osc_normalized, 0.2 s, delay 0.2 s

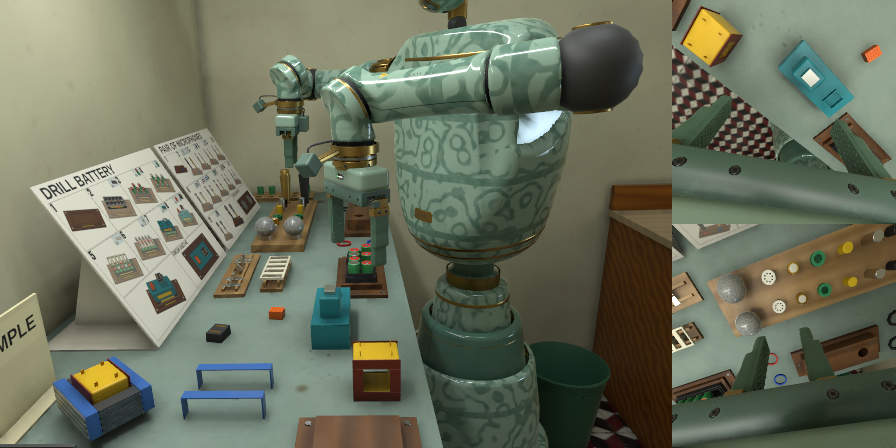R 321 -326 1004, 0 -9 -100, -59 -81 7, 35. L 449 219 960, 0 0 -100, 0 -100 0, 110. Base. Camera 789 810 1198, -44 -85 -29, -88 47 -3

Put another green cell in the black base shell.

[-0.127, -0.278, 0.010, -0.026, -0.020, -0.143, 0.36, 0.000, 0.000, 0.000, 0.000, 0.000, 0.000, -1.00, 0.000, 0.000, 0.000]
